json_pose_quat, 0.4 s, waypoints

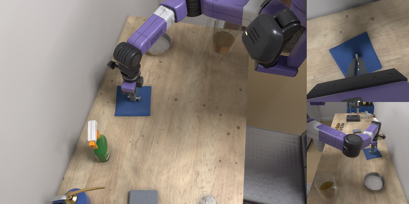R 827 125 27, 0 0 -100, 0 -100 0, 8. Camera 608 677 950, 12 -50 -86, -98 -22 -1
{"arm": {"position": [0.827, 0.125, 0.027], "rotation": [0.001, 1.000, -0.002, 0.000], "gripper": 0.008}}

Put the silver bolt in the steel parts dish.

{"arm": {"position": [0.827, 0.126, 0.048], "rotation": [0.000, 1.000, -0.003, 0.001], "gripper": 0.004}}
